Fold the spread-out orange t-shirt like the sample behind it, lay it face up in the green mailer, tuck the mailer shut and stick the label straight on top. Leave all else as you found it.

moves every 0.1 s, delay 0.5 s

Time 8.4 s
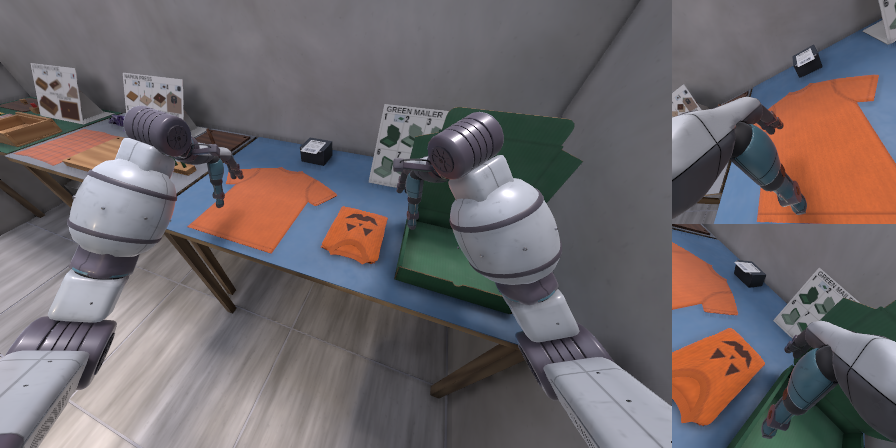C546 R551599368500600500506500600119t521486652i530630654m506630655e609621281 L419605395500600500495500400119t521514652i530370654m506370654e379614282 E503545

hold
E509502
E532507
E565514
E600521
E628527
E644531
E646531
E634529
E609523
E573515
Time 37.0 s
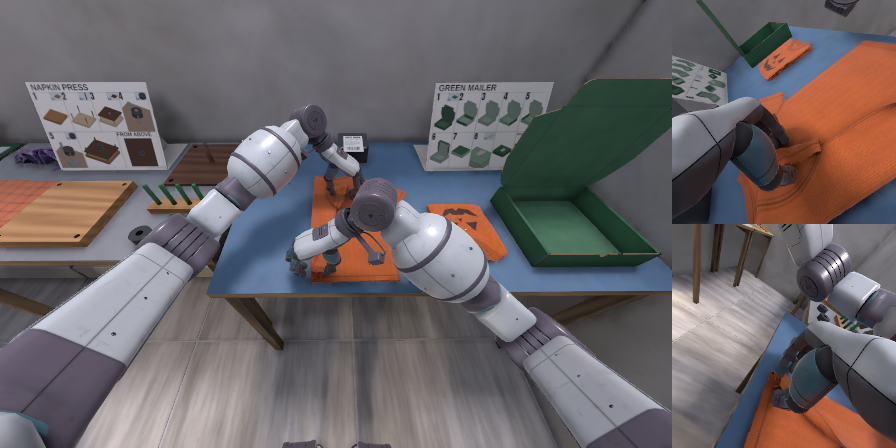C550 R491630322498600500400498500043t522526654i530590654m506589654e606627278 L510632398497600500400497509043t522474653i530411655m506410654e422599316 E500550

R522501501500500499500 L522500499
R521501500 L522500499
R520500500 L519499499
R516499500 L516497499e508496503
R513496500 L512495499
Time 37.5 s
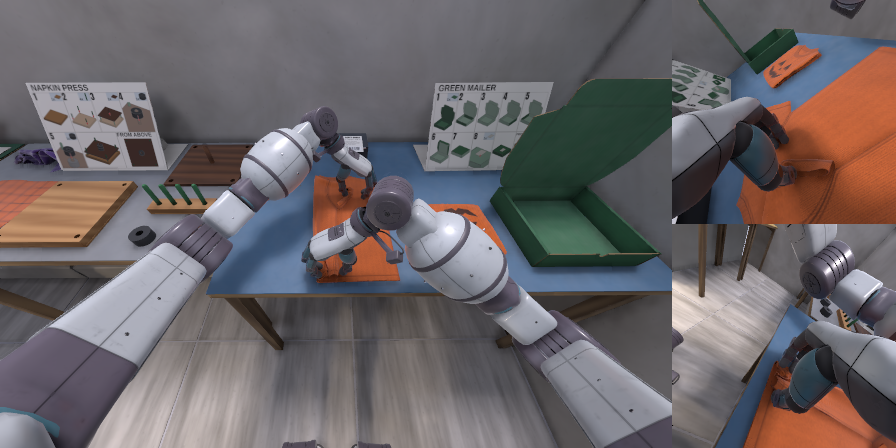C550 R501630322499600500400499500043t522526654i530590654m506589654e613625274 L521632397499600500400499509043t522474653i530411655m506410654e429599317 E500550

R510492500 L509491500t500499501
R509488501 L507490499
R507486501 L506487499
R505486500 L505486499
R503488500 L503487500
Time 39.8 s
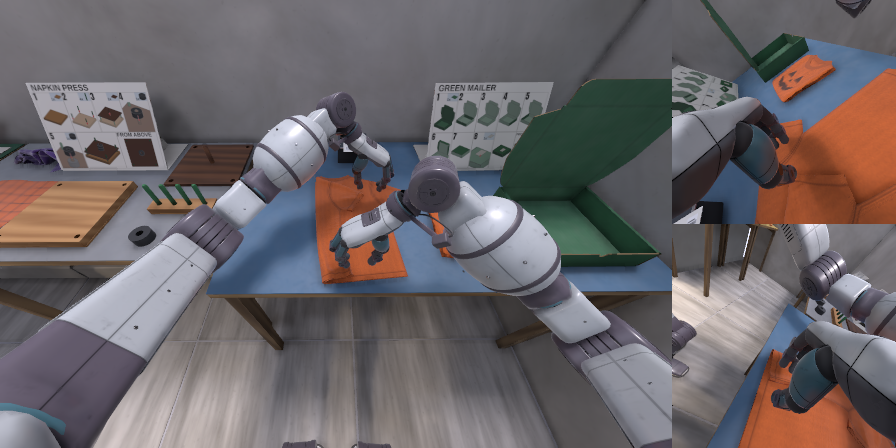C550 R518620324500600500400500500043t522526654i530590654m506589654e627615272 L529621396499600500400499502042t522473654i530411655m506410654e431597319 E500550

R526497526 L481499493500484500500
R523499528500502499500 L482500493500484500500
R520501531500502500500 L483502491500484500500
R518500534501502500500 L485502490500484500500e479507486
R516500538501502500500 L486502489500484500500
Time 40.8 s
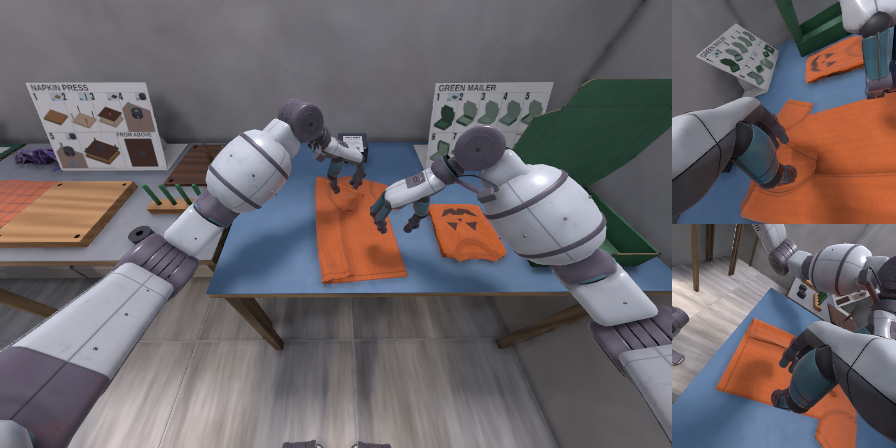C550 R543615349499600500400499507043t522526654i530590654m506589654e634606275 L509618389500600500413500451042t522473654i530411655m506410654e407605306 E500550

R509503538501503499500 L492504489500484501500
R509505538 L493506490500484501500
R507509538501502499500 L494507491500484501500
R507512537501502500500 L495510491500485500500
R505513534501502500500 L496509492500486500500
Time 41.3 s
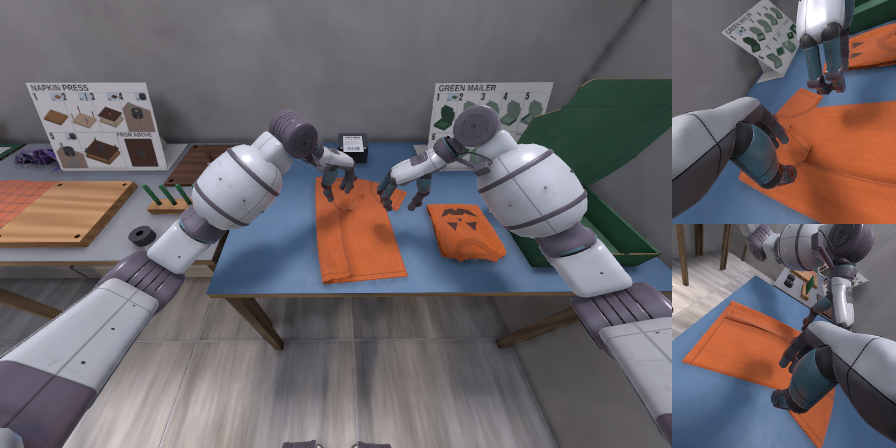C550 R550615372499600499401499511043t522526654i530590654m506589654e628603285 L503619383500600500431500427042t522473654i530411655m506410654e402610300 E500550

R505512530501502499500 L497510492500487500500
R503510524501502499500 L498507494500490501500
R503508519 L498507495500492501500
R501506513 L499504497500495500500
R500503508 L500503497500497500500
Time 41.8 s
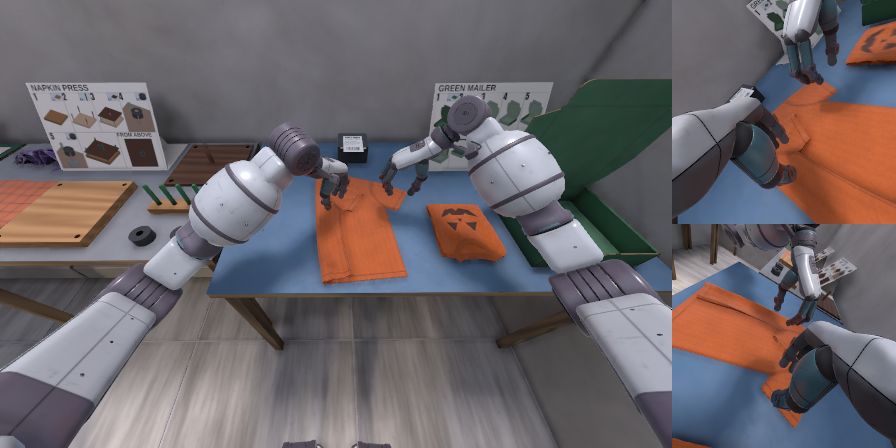C550 R553619389499600499401500514043t522526654i530590654m506589654e621600294 L500623379500600500451500413042t522473654i530411655m506410654e402616294 E500550

R500502503
hold
hold
hold
R500502500 L500502500
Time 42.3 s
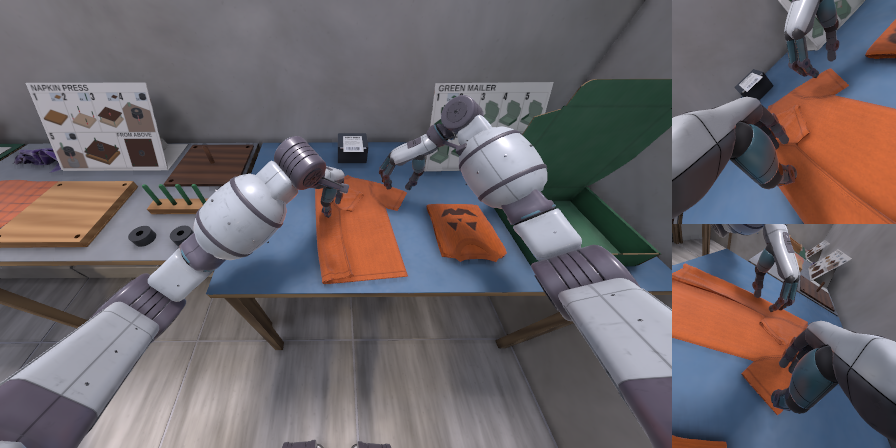C550 R554623399500600499401500516043t522526654i530590654m506589654e616599299 L499626376500600500465500406042t522473654i530411655m506410654e403619292 E500550

R500506501 L501503500
R499510501 L501506500
R499512501 L502507499
R498512500 L502508499
R499512500 L502507499
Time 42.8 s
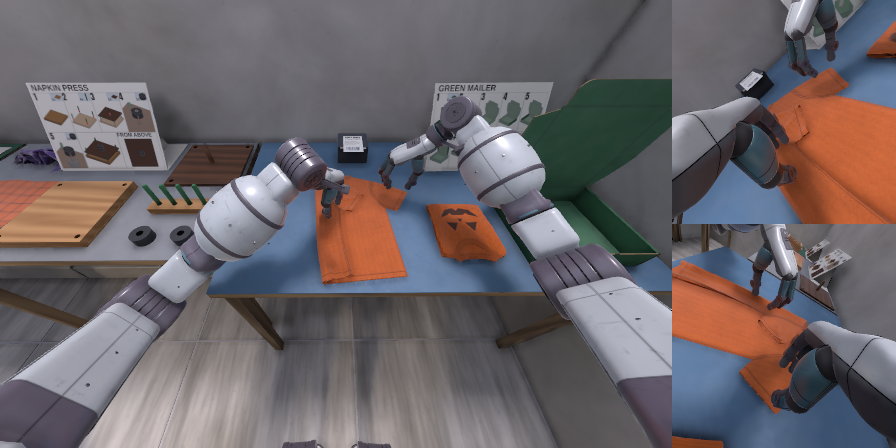C550 R555623399500600500401500516043t522526654i530590654m506589654e616599299 L499626376500600500465500406042t522473654i530411655m506410654e403619292 E500550

R499510500 L502506499
R499508501 L502504499
R499504500 L501502500
R499502500
hold
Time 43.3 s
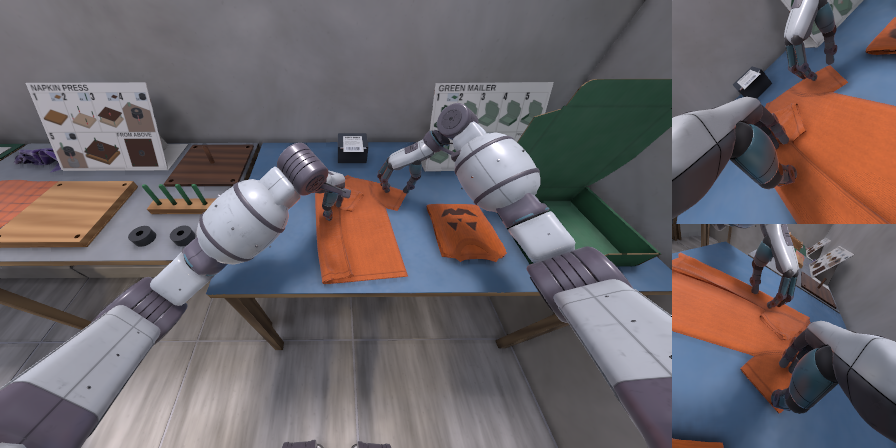C550 R554629400500600500401500517043t522526654i530590654m506589654e615601298 L500629376500600500465500406042t522473654i530411655m506410654e403620291 E500550

hold
hold
hold
hold
R500501500 L500501500
R500502500 L500502500
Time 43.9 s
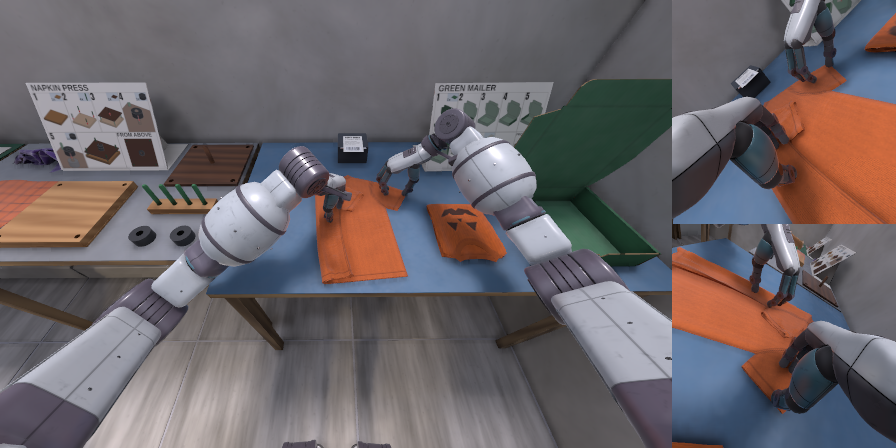C550 R554631400500600500401500516043t522526654i530590654m506589654e615602298 L500631376500600500465500406042t522473654i530411655m506410654e403620290 E500550

R500503500
L500502500
R500502500 L500502500
R500502500 L500502500
R500503500 L500502500
L500502500
R500503500 L500503500
L500502500
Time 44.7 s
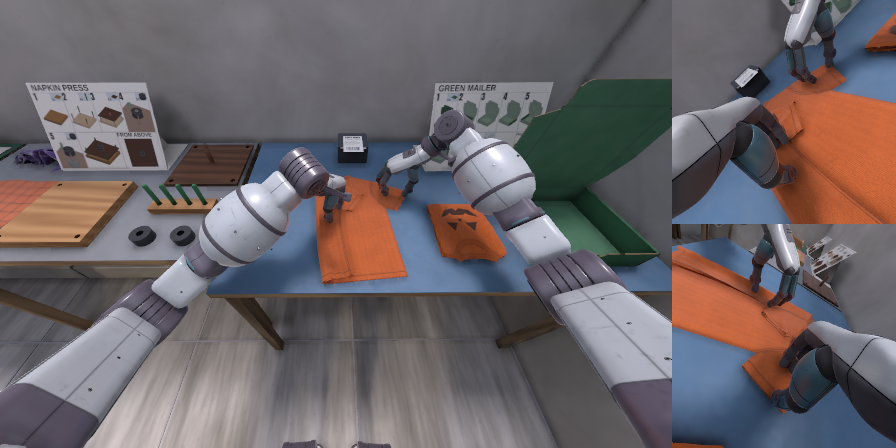C550 R554632400500600500401500516043t522526654i530590654m506589654e614602298 L500632376500600500465500406042t522473654i530411655m506410654e403621290 E500550

R500502500
hold
Rt500501499i499499500 Lt500500499
Rm499501500
Ri499499501
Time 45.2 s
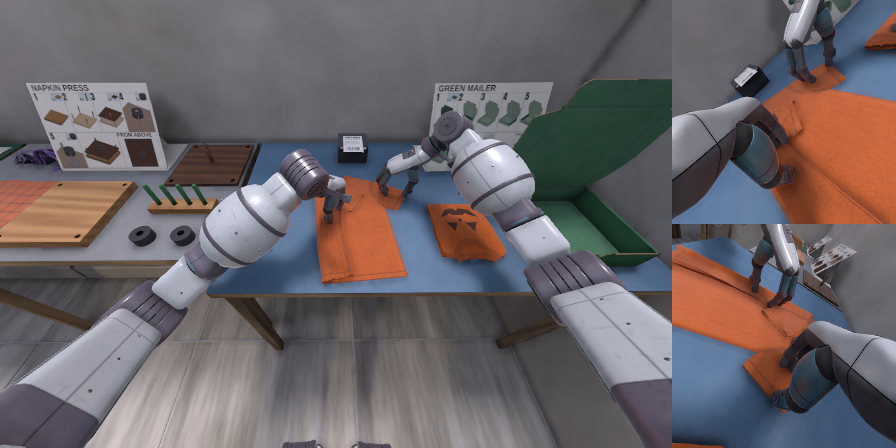C550 R554632400500600500401500516043t522526654i530590654m506589654e614603298 L500632376500600500465500406042t522473654i530411655m506410654e403621290 E500550

R501502500i500500501 L500501500
L499501500
L498501500
Rt499500501m501500501 L497501501t500500501
L495502501
Ri501500500 L494501501
L494501500t499501500
L494501501t499501500m500500501
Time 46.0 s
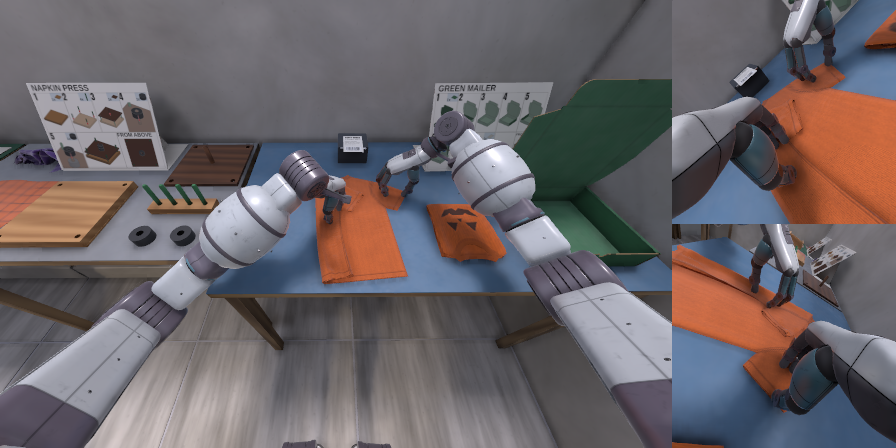C550 R554632400500600500401500516042t522527653i529589655m505590654e614603297 L500633376500600500465500406042t522473653i530411655m506410654e403621289 E500550

L494501501
Ri500500499 L494501501
L494502500
Rt500499500m500501500 L494501500m500501500
L495501501t499501500
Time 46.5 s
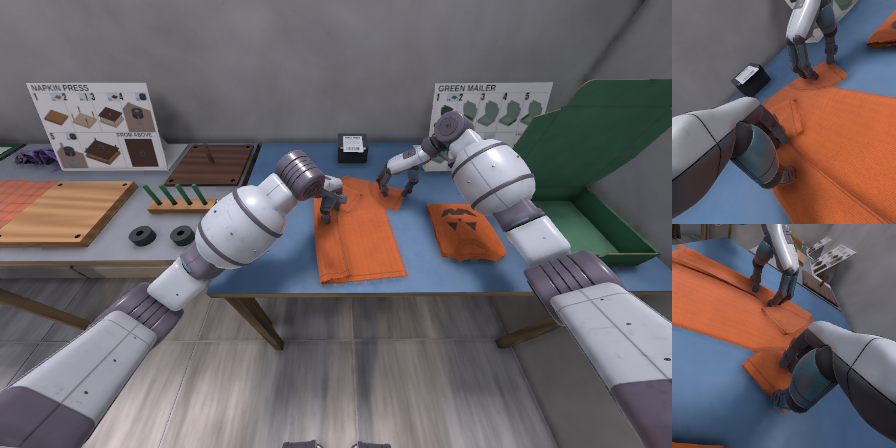C550 R554632400500600500401500517042t521527653i530589655m506589655e614603298 L497633376500600500465500406042t522473653i530411655m506410654e401621289 E500550

Rm500500499 L495502501
L496502501
L497501500
Ri499500500 L498501500
Rt500498500 Lt498501499m500500499
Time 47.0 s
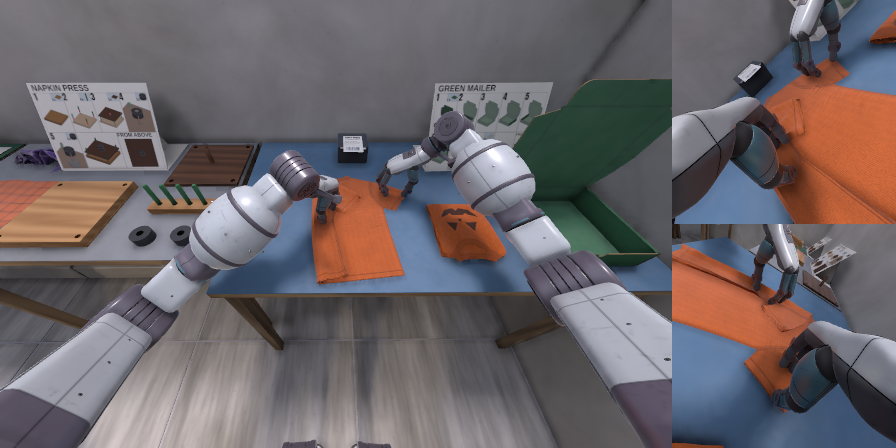C550 R554632400500600500401500517042t521527653i530589654m506590655e615603298 L495633376500600500465500406042t522473653i530411655m506411655e399621287 E500550

Ri499500501
Rm499500501 Li499500500
hold
Lm499499500
Lt500501501
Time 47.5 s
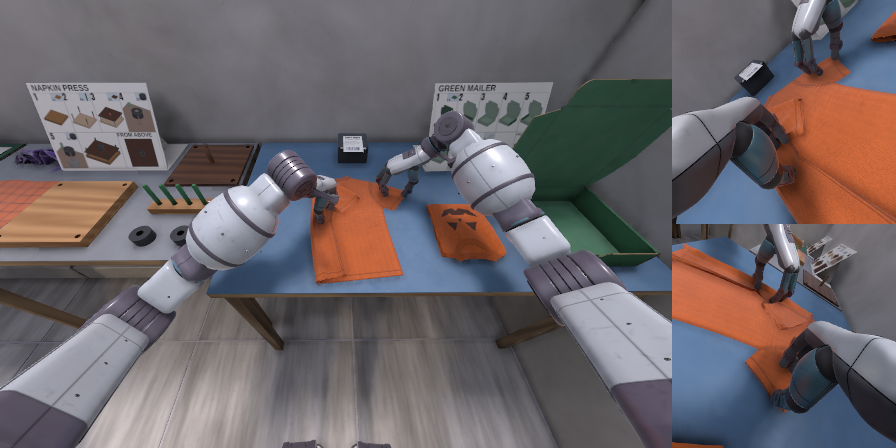C550 R554632400500600500401500516042t521527653i529590654m506589654e614603298 L493633376500600500465500406042t521473653i530411655m506411654e398621287 E500550

Ri501500500 Lt500502501i500501500
L500498501t501498500i500503499m500501500
L500494500t501495499i500505499m501502500
Rm501500500 L500487500500502500500i500504499
L501480499500503500500t501498500i500501500
L502477497499505500500t500503501i501496501m500499501
Ri500500499 L504479495499507500500
L507483492500511500500
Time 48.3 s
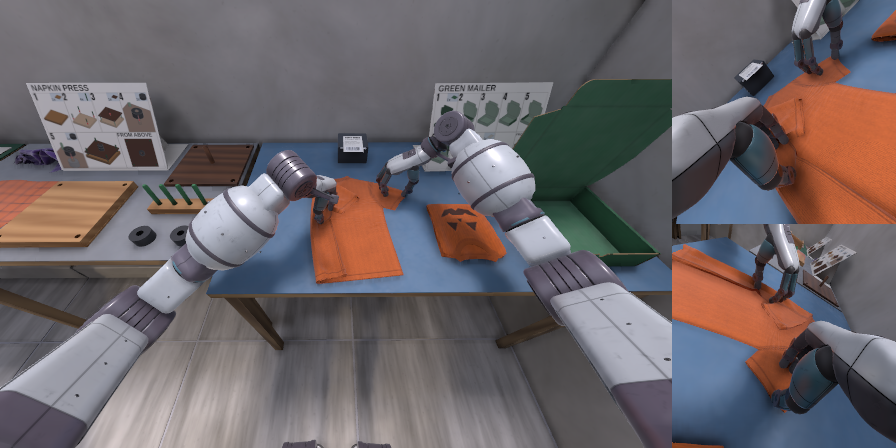C550 R554632400500600500401500516042t521526653i530589655m505589655e615603297 L493632376500600500465500406039t521472653i529413654m505411654e398620287 E500550

L510487488500514500500i500499500m500499500
L514490484500515500500
Rm500501500 L517492481499515500500
L521494477499515499500
L523494475499516499500
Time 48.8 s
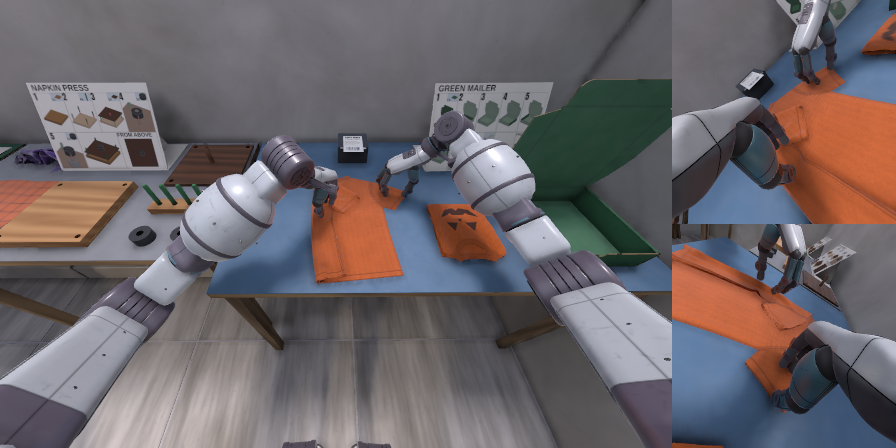C550 R554632400500600500401500517042t521526653i530589654m506589655e614603297 L494623374500600500458500409040t521472653i530411655m506411655e397616291 E500550

Rt501500500 L524496474500516500500
Ri500500501 L525496474500515500500
Rm499500500 L525498474499515500500
L525498474499515499500
Rt500499500 L525500474499516499500
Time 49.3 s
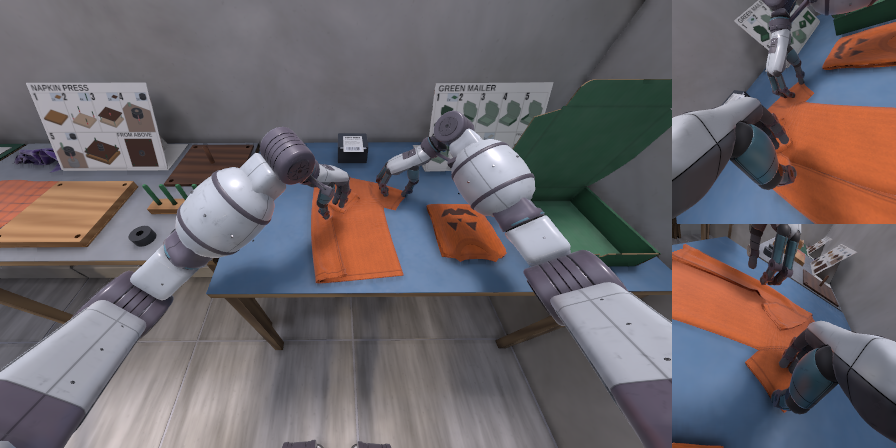C550 R554632400500600500401500517042t521526653i530589654m506589654e614603297 L502618365500600500436500423042t521473653i530411655m506410655e398615293 E500550

L524501475499516500500
L524503476499516500500
Ri499501500 L525504475500515500500
Rm501500500 L525507474500515499500
L525508474499515500500
